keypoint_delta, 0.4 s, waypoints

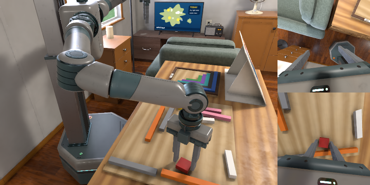R 139 562 473, -1 100 0, 81 0 -59, 52. L 45 302 1569, 0 100 0, 7 0 -100, 128. Base. Camera 595, -2 51 86, 100 3 0

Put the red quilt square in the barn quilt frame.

R500504500510500494491499508 L500500500499500501499500501 B500500500
